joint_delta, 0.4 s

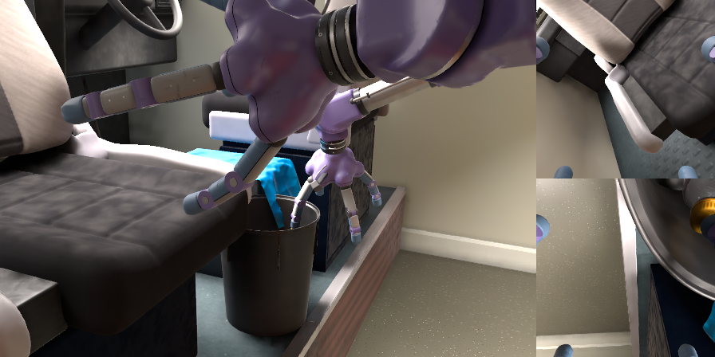R joints 21 4 42 8 -78 82, 535 -378 238, -4 -27 -96, 56 -80 20, 195, tips 0 -110 179, 109 -1 179, 0 110 179, -109 0 179. L joints -26 49 112 20 -8 117, 587 388 630, 93 -23 -29, -25 -97 -2, 195, tips 0 110 179, 110 0 179, 0 -110 179, -110 0 179. Camera 340 872 713, 27 -91 -30, -96 -29 1

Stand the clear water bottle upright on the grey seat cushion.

R501499505501485507500t500500500i501501500m500500500r499499501 L500500500502500498500
